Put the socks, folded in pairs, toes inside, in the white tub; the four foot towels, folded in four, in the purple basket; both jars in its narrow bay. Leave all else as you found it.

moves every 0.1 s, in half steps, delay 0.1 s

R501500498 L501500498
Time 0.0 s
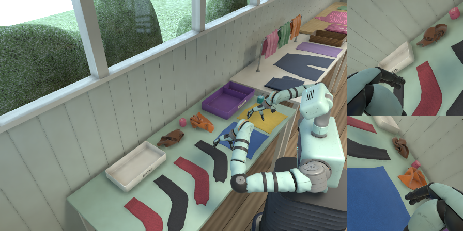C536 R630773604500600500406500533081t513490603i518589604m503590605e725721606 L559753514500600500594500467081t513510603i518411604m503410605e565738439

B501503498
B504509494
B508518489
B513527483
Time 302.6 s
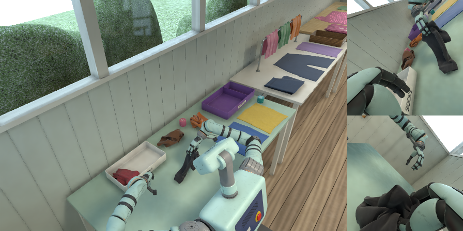C536 R516785536473594479427466441005t514534602i518553605m504552605e609770538 L456776476505597525482526405043t513488605i518433605m504432606e431736372

R524522521 L511500512
R524522521 L511500510500502500500
R523522519 L511502510
R523520519 L510502508500502500500
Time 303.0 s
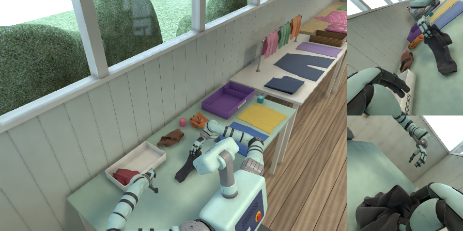C536 R522791541473594479427466441005t514534602i518553605m504552605e613772536 L458776479506597525480526406043t513488605i518433605m504432606e430736376

R523520517 L510502508e499498513
R523520517 L510502508500502500500e499498513
R521518517 L508502508e499500513
R521518517 L508502506501502502500e499502511
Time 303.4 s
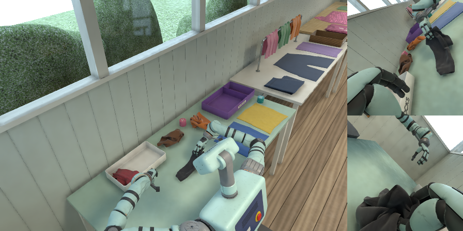C536 R527795546473594479427466441005t514534602i518553605m504552605e615773534 L460777481506597525478526406043t513488605i518433605m504432606e430736379

R521518515501500498500 L508502506e499504511
R519518516 L508502506502502499500e501502510
R518516514503500497500 L507502504502502499500
R520516513503500497500 L507504502500502500500
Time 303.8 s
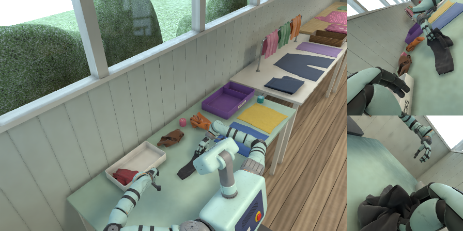C536 R531799550474594479426467441005t514534602i518553605m504552605e616773534 L462777483506597525477526406043t513488605i518433605m504432606e430736381

R518518514503500495500 L507504504500502500500
R516516514503500495500 L505502505500502500500
R518514514503500497500 L505502505500502500500
R518512512505500497500 L505502503
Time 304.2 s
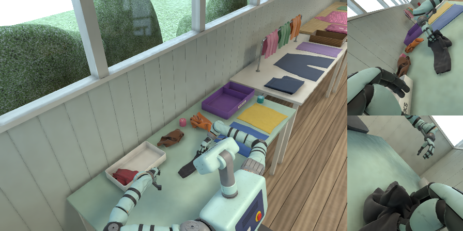C536 R535803553477595481426470440005t514534602i518552605m504552605e617773533 L463778484507597525475526407043t513488605i518433605m504432606e430737383

R510508506503500497500
hold
L501500498
hold
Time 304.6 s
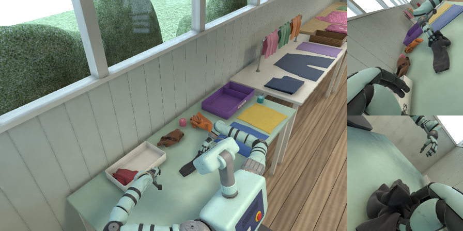C536 R537805555479596483425473440005t514534602i518552605m504552605e618773533 L463778485507597525475526407043t513488605i518433605m504432606e430737383

hold
R504506501502500499500
R505512503501500498500m500495498
R505512503503500497500t500508497i499491497m500496498
R505508503503500497500t499497500i500497499m500500499
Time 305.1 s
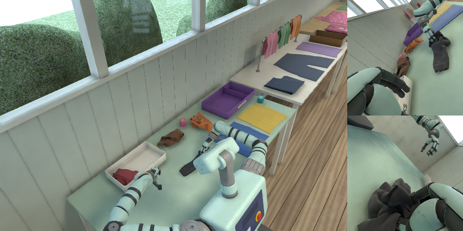C536 R538806556479596483425474440005t514534602i518552605m504552605e618773533 L464778485507597525475526407043t513488605i518433605m504432606e430737383

R507502502503500495500t499489502i500503500m500504500
R504500501503500495500t499490502m499503501
R502498499503500497500t499486502i500509501m499508501
R504496501503500497500t499494500i500503500m500503500
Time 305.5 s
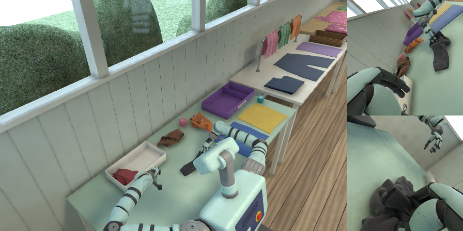C536 R539807557483597486424477439016t513526604i518554605m504555605e618773533 L464778485507597525475526407043t513488605i518433605m504432606e430737383

R504496501503500497500t500493500i500507500m500507500
R502496499503500497500t500500499i500501500m500501500
R504494501503500497500t500495500i500506500m500506500
R504492501503500497500t500498500i500502500m500502500
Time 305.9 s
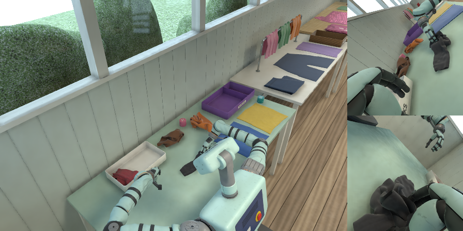C536 R539807557485598488423481439030t513518604i518561605m503561605e618771533 L464778485507597525475526407043t513488605i518433605m504432606e430737383

R505486503503500497500t500493500i500507500m500507500
R507478504501500496500t500498500i500502500m500502500
R509466504501500496500t500493500i500506500m500506500
R509458504t500498500i500501500m500501500
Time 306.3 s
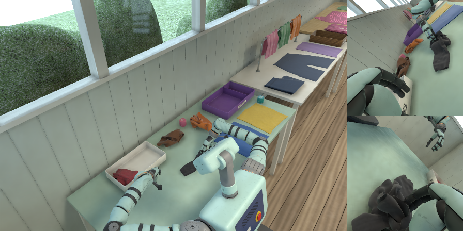C536 R541803558487599490423484438040t512513604i518566605m503566605e618768534 L464778485507597525475526407043t513488605i518433605m504432606e430737383

R510454506502500499500t500494500i500506500m500506500
R510456508502500499500i500504500m500504500
R510460508500502500500
R510464508500504500500
